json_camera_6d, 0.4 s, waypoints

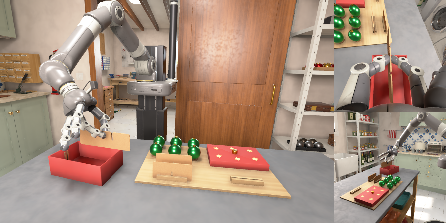R -223 72 601, 64 76 -10, -32 15 -94, 0, tips 0 -12 175, 30 124 157, 0 8 177, -30 124 157. Camera 370, 3 -97 -24
{"arm": {"position": [-0.223, 0.072, 0.601], "rotation": [0.700, -0.629, -0.339, -0.322, 0.146, -0.935], "gripper": 0.000, "thumb": [0.000, -0.012, 0.175], "index": [0.030, 0.124, 0.157], "middle": [0.000, 0.008, 0.177], "ring": [-0.030, 0.124, 0.157]}}

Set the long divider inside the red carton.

{"arm": {"position": [-0.289, 0.085, 0.611], "rotation": [0.697, -0.627, -0.348, -0.335, 0.145, -0.931], "gripper": 0.000, "thumb": [0.000, 0.005, 0.167], "index": [0.030, 0.124, 0.157], "middle": [0.000, -0.016, 0.164], "ring": [-0.030, 0.124, 0.157]}}
